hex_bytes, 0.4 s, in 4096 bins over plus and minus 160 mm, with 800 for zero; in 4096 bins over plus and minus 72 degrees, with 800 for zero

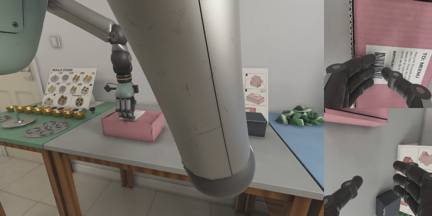R 73 159 602, 12 81 58, 16 -59 79, 50, tips 0 -35 145, 23 33 147, 0 33 146, -23 33 147. L -146 240 662, 4 99 10, 30 -11 95, 9, tips 0 15 145, 23 -12 146, 0 -12 146, -23 -13 146. Base. Camera 1121, -1 31 95, 100 2 0

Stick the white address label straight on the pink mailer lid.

7FC80480C8008008009A180080080080080080080080080080080080085B8455B2800800800D1E80085980180078C7FC80078A8018007937FC800800800
